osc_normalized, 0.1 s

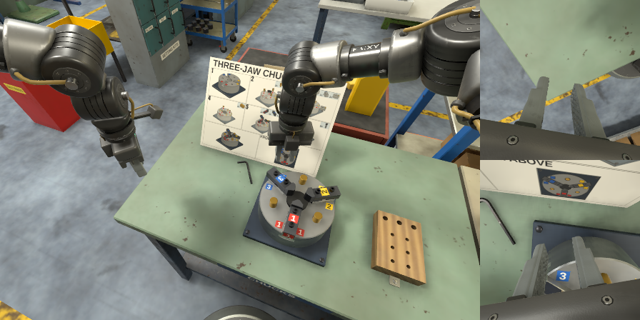R 561 -135 111, -1 -1 -100, -1 -100 1, 30. L 481 250 172, 1 0 -100, -90 -44 0, 27. Base. Camera 126 0 646, 62 0 -78, -1 -100 0

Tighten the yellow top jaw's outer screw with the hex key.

[0.010, 0.122, -0.063, -0.001, -0.006, 0.049, 0.46, 0.000, 0.000, 0.000, 0.000, 0.000, 0.000, 0.51, 0.000, 0.000, 0.000]
